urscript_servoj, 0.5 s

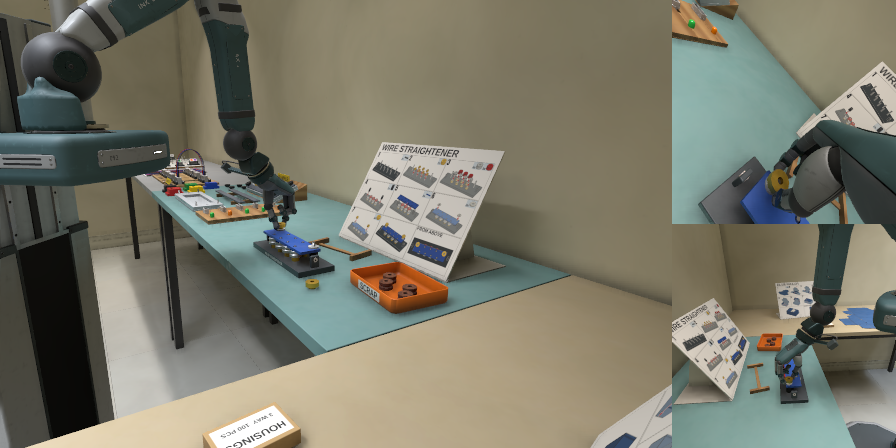R joints -51 45 130 -32 0, 326 358 69, 0 0 -100, 62 78 0, 8, tips 5 30 124, 19 62 126, 6 45 76. Torso joints 730. Base. Camera 631 -689 331, -14 96 -24, 99 15 0
servoj([-0.8968, 0.7829, 2.2751, -0.5593, -0.0043])
rq_move(233)
set_thumb([0.005, 0.030, 0.124])
set_index([0.019, 0.062, 0.126])
set_middle([0.006, 0.045, 0.076])
set_torso([0.730])
set_base([0.000, 0.000, 0.0000])

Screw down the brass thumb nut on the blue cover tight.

servoj([-0.8924, 0.7807, 2.2767, -0.5580, -0.0006])
rq_move(207)
set_thumb([0.015, 0.023, 0.125])
set_index([0.015, 0.069, 0.126])
